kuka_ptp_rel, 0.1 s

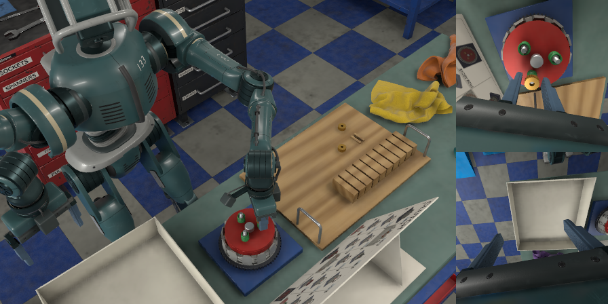R joints -7 118 26 105 -58 99 -155, 360 -389 1186, 0 0 -100, 0 100 0, 110. L joints 84 5 -75 58 77 -99 107, 561 20 995, 0 0 -100, -83 56 0, 35. Torso joints 414. Base. Camera 1023 -509 2032, -49 46 -74, 73 68 -6

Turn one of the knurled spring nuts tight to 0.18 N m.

L: PTP_REL {A1 -0.53, A2 -0.20, A3 1.05, A4 -0.10, A5 -1.00, A6 -0.53, A7 11.39}
